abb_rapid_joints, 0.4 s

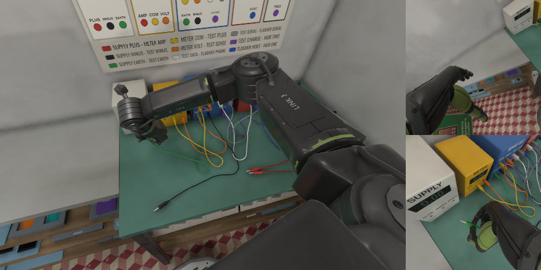R joints 87 20 -105 89 -117 81 -18, 552 -70 59, 27 40 -88, 21 -91 -35, 0, tips 18 36 106, 19 55 108, 6 45 62, -10 43 56, -22 42 51. L joints 109 96 -85 142 82 -81 46, 332 327 258, 0 0 -100, -100 0 0, 96, tips 15 12 123, 21 -106 124, 4 -106 125, -13 -107 122, -28 -104 102. Torso joints 460. Base. Head -29 50. Camera 90 -36 576, 57 -32 -76, -49 -87 0
T_ROB_R: MoveAbsJ [86.6,20.3,-105.0,88.8,-117.1,80.6,-18.0], vmax, fine, tool0;
T_ROB_R: g_MoveTo 0.0;
T_ROB_R: Set_thumb [17.9,35.6,105.7];
T_ROB_R: Set_index [18.6,55.2,107.8];
T_ROB_R: Set_middle [6.2,44.9,62.4];
T_ROB_R: Set_ring [-10.2,43.2,55.5];
T_ROB_R: Set_little [-21.9,41.7,51.1];
T_ROB_L: MoveAbsJ [109.3,96.2,-84.8,141.7,81.5,-80.8,46.4], vmax, fine, tool0;
T_ROB_L: g_MoveTo 96.0;
T_ROB_L: Set_thumb [15.0,12.0,123.1];
T_ROB_L: Set_index [21.1,-105.7,124.2];
T_ROB_L: Set_middle [4.0,-106.2,125.3];
T_ROB_L: Set_ring [-12.5,-106.9,121.5];
T_ROB_L: Set_little [-28.1,-104.4,102.2];
Set_torso [460.3];
Set_base [0.0,0.0,0.0];
Set_head [-29.2,49.5];

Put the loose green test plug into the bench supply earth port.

T_ROB_R: MoveAbsJ [84.9,14.9,-103.0,81.3,-117.4,88.7,3.4], vmax, fine, tool0;
T_ROB_R: g_MoveTo 0.1;
T_ROB_R: Set_thumb [18.8,44.5,100.6];
T_ROB_R: Set_index [20.6,46.2,102.7];
T_ROB_R: Set_middle [6.1,44.7,63.0];
T_ROB_R: Set_ring [-10.2,43.7,55.2];
T_ROB_R: Set_little [-21.2,40.9,51.4];
